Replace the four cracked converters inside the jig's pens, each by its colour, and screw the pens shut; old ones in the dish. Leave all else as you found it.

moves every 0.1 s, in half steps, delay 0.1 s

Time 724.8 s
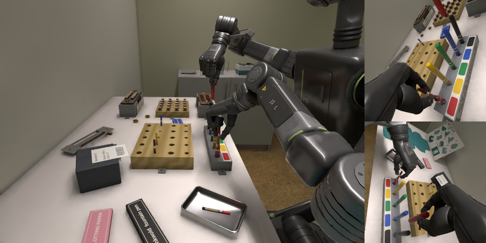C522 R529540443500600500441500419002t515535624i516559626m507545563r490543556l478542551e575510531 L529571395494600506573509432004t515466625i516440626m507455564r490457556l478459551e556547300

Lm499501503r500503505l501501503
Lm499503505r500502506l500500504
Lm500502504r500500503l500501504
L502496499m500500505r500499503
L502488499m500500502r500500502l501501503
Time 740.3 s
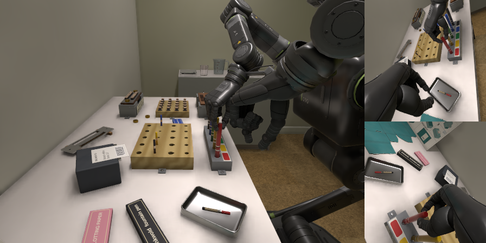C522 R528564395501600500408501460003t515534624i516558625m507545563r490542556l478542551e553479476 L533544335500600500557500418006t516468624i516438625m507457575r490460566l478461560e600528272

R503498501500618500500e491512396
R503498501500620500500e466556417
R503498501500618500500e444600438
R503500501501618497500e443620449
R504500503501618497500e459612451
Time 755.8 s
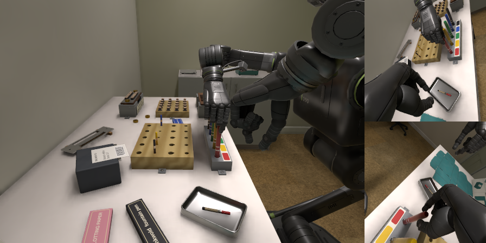C522 R528565395500600501517501402009t515530624i515564625m507544574r490540566l479539559e541522493 L533544335500600500557500418006t516468624i516438625m507457575r490460566l478461560e601528272

R503498501498386501500
R503498501500382500500e481508392
R503498501501382502500
R503498501501382502500e495466390
R503500501501394502500t500503500i500497500e502444404
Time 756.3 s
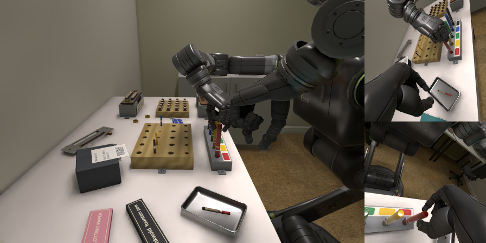C522 R528565395501600499592499461009t515530624i515564625m507544574r490540566l479539559e536528469 L533544335500600500557500418006t516468624i516438625m507457575r490460566l478461560e601528272

R501496502501434502500t500504500i500495500e505446440
R500498504501478502500t500504500i501495500
Rt500504500i501495500
R500500504501516502500t500501499i500498499
R501500502501554502500t501505499i501494498m500499498r500500499l500500499e498496543
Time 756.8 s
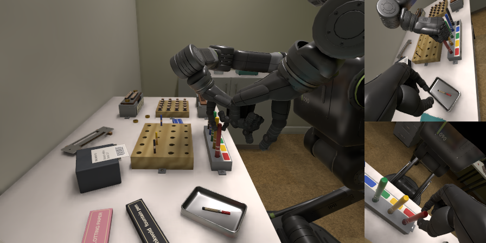C522 R528565395501600499600499509004t515533624i516560626m507544574r490540566l479539559e537520458 L533544335500600500557500418006t516468624i516438625m507457575r490460566l478461560e601528272

R501500502501594502500t502508498i502491497m500500497r500500497l500500497
R502498504500614500500t502508498e505492606
R502498504499620498500m500500497r500500497
R502498504499620498500m500500497r500500497l501501498e522474604
R504498503498616501500m500500497l501501498
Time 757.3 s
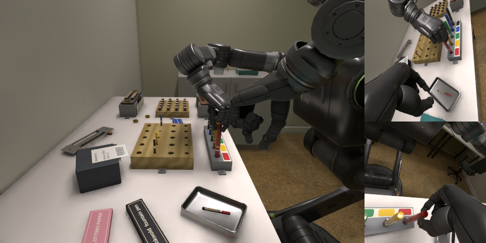C522 R528565395500600501579501438002t515535624i517559625m507544571r491540563l479540557e537518477 L533544335500600500557500418006t516468624i516438625m507457575r490460566l478461560e600529272

R504498503498610501500m500500497r500500497l500501498
R504498503498604501500e535424552
R503498501498590501500i500491497m500500497r500500497l500500498
R503498501498576501500
R503498501498570501500m500500497r499501498l500501498e535402479
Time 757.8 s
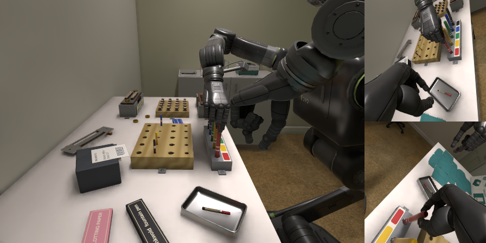C522 R528565395500600501498501400002t515535624i516559625m507544567r491540559l479541554e545503493 L533544335500600500557500418006t516468624i516438625m507457575r490460566l478461560e601528272

R504498503498568501500t502507498i501493498m500500497l500501498
R504498503500566500500t502505499i501496499m500501498r499502500e532418459
R504500503499564498500t502504499i501497499m500500501l500500501e511468471
R503500501500564500500i501496499m500500503r500501502l500499502e490506483
R503498501500576500500t502505499i501494499e473532480
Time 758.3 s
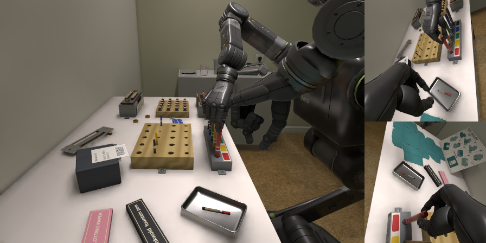C522 R528565395500600500443500418003t515534624i516559626m507545564r490542557l478542552e552483486 L533544335500600500557500418006t516468624i516438625m507457575r490460566l478461560e601528272

R503498501500596500500i501493498
R502498499500612500500t501506498m499500500r500500499l501500500
R502498499500618500500t501508498i500492497m500500498r500501498l501501499
R503498501500620500500l500501498e499486384
R503498501500620500500t503509498i501493498m500501498r500501498e490516392
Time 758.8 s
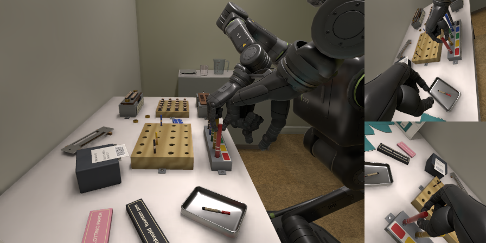C522 R528565395500600499401500487003t514534624i516558625m506544566r490542558l479541553e548484471 L533544335500600500557500418006t516468624i516438625m507457575r490460566l478461560e601528272

R503498501500620500500m500501498e467566416
R503500501501620497500e453606433
R504498503501618497500t507508498e466598436
R504500503501618497500
R505498502502592499500t503504499i500497499
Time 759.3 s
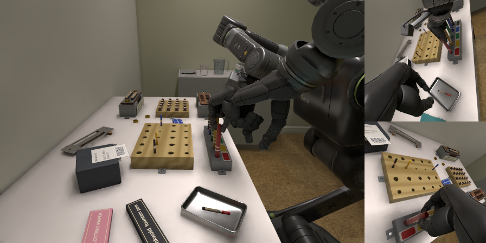C522 R528565395499600499439501579003t512534624i516558625m507545563r490543557l478542552e542499451 L533544335500600500557500418006t516468624i516438625m507457575r490460566l478461560e600528272

R505498502501550497500t498500500i500501500
Rt496498500i500502500
Rt497497500i500502500
Rt498497500i500503500
Rt499497500i500503500
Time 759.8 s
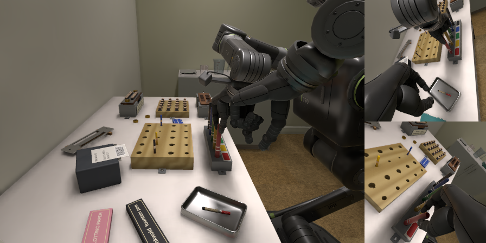C522 R528565395500600500477500597005t514533625i517559625m507545563r490543556l478542552e541504446 L533544335500600500557500418006t516468624i516438625m507457575r490460566l478461560e600529272

R503498501500500500500t499497500i499503500
Rt501498500i499503500m500500502r500499504l501498502
Rt502499500m500499504l500499503
Rt502500500m500498508r500499503l501498506
Rm500499505r500497504
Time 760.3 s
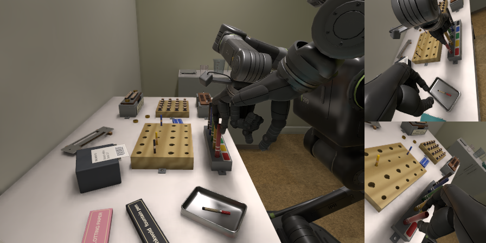C522 R528565395500600500477500597011t513529624i516564625m507545565r490542559l478540553e541504446 L533544335500600500557500418006t516468624i516438625m507457575r490460566l478461560e600529272

R501498502t501500500r500498504l500500503
Rm499500502l500500502
Rr500500502l500500502
Rm500500502r500500502
Rt500501500m500500503r500501502
R504498503500498500500t501506499i500495499m500500502r500501500l501500499
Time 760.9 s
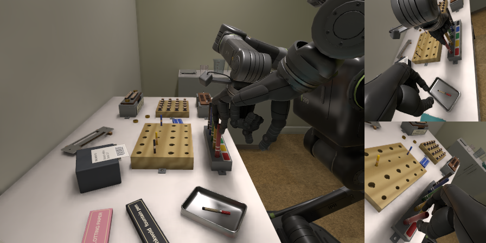C522 R528565395500600500477500597010t515529624i516565625m506543571r490539564l478539559e541504446 L533544335500600500557500418006t516468624i516438625m507457575r490460566l478461560e600529272

R503498501500496500500t500501500i499499500m500500502r500501501l501500500
R501498502500496500500
R501498502500488500500
R502498504500454500500e503480516
R502498504498416501500
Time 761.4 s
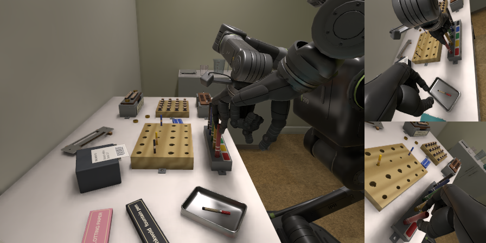C522 R528565395500600500473500596008t515531624i515563625m506543574r490541566l479539559e541504446 L533544335500600500557500418006t516468624i516438625m507457575r490460566l478461560e600529272

R502496504498396501500
R504498503500392500500e491504566
R503498501501392502500
R503498501500392500500
R501498502500394500500
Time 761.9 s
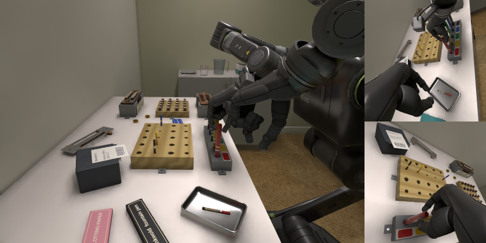C522 R528565395500600500409500543008t515530624i515564625m506543574r490541566l479539559e540501461 L533544335500600500557500418006t516468624i516438625m507457575r490460566l478461560e601528272

R501496502500400500500t500502500i500497500
R504498503498436501500t500505500i501495500
R504498503498476501500i501495500
R503498501500500500500t500505500i501495500
R500498500500514500500t500502499i500496499
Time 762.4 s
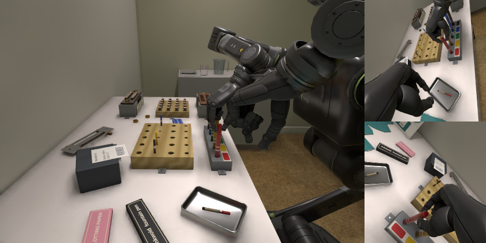C522 R528565395500600500403500478004t515533625i516560626m506543574r490541566l479539559e541504479 L533544335500600500557500417006t516468624i516438625m507457575r490460566l478461560e601528272

R501498502500548500500t501507497i501492497m500500498r500500498l500500498e496488453
R501500502500584500500t501509497i501491497m500500497r500500497
R502498499500604500500t501510497m500500497l500500497e498486397
R502496499500608500500t502510498m500500497r500500497e504486403
R504496503500610500500t505509498m500500497r500500497l501500498
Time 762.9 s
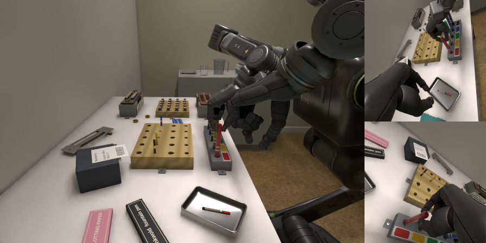C522 R528565395500600500402500518002t513534624i516558625m507544572r490540564l479539558e540502465 L533544335500600500557500418006t516468624i516438625m507457575r490460566l478461560e601528272

R502498504500612500500t507509498m500500497r500500497l501501498e504512423
R501498502502610499500
R503498501502602499500t506507498i501494498m500500498r500500498l500500499e507512439
R503498501500566500500t501502499i500498499m500500501r500500501l500499500
Rt499499500i500501500l500499501
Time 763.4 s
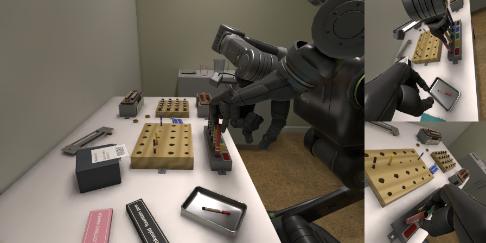C522 R528565395500600500465500594001t512535624i516558625m507544568r490540560l479540555e541504447 L533544335500600500557500418006t516468624i516438625m507457575r490460566l478461560e600528272

R501498502500506500500t500498500i500501500
Rt500498500i500501500
Rt501497500i500502500
Rt500496500i499504500
Rt500497500
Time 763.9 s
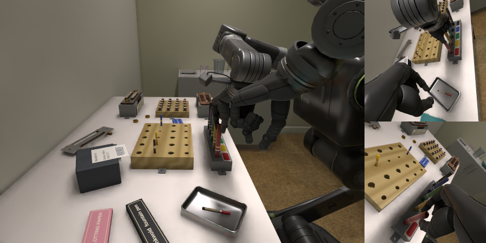C522 R528565395500600500478500597005t510532624i516561626m507544569r491540562l479539556e541504446 L533544335500600500557500418006t516468624i516438625m507457575r490460566l478461560e600528272

R502498504t501499500m500500501r500500501l500500501
Rt503500501m500500502r500500502l500500502
hold
Rt503500501m500500502r500500502l500500502
Rt502500500m500500502r500500502l500500502
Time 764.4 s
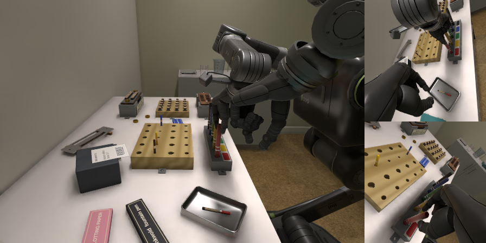C522 R528565395500600500477500597010t513529624i515564626m507544571r491540563l479539557e541504446 L533544335500600500557500418006t516468624i516438625m507457575r490460566l478461560e600528272

Rm499500502
Rm499500502r499500502
hold
R503498501500498500500t500501500i500499500
R503498501500496500500m500500501
R503498501500496500500
R502498504500496500500
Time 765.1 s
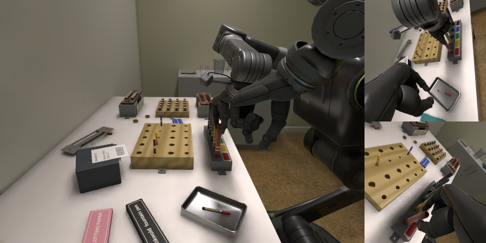C522 R528565395500600500476500597009t515530625i515564626m506544574r490540566l478539559e541504446 L533544335500600500557500418006t516468624i516438625m507457575r490460566l478461560e600528272

R502498504500472500500e502486510
R501498502498430501500
R503498501498398501500
R504496503500388500500
R502498504501386502500
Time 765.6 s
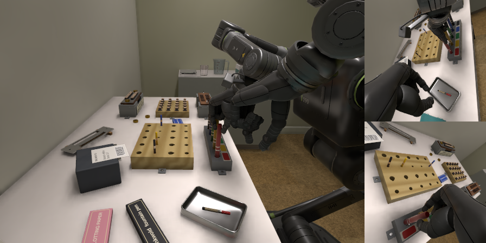C522 R528565395500600499431501572008t515530625i515564626m506544574r490540566l478539559e541501452 L533544335500600500557500418006t516468624i516438625m507457575r490460566l478461560e600529272

R501498502500384500500
R503498501500386500500e495520604
R503496501500386500500
R504498503498412501500t500505500i501494500
R502498504498456501500
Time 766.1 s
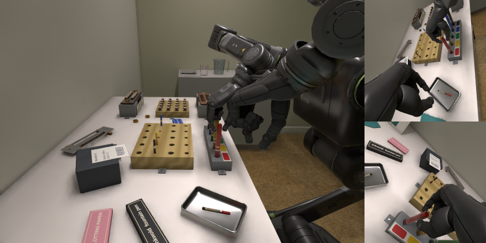C522 R528565395500600500402500480008t515531625i515564626m506544574r490540566l478539559e540502475 L533544335500600500557500418006t516468624i516438625m507457575r490460566l478461560e600528272

R503498501500490500500t501505500i501493500
R502498499500504500500t500502499i500497499
R502498499500530500500t501506498i501493497m500500499r500500499
R501500502499570498500t501510497i501490496m500500497r500500497l501500497e493486433
R501498502500602500500
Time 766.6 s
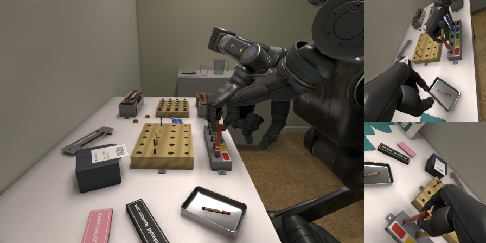C522 R528565395500600500401500483003t514533624i516559626m506544574r490540566l478539559e541504479 L533544335500600500557500418006t516468624i516438625m507457575r490460566l478461560e601528272

R503498501500614500500m500500497r500500497e498486393
R503498501500618500500t503509498i501492498m500500497r500500497l501501498e505488396
R502498504500618500500t506509498m500500497l501501498
R502498504503616501500t508509498m500500497r500500497l500500498
R503498501502616499500t508508498m500500497r500501497l500500498e505518431
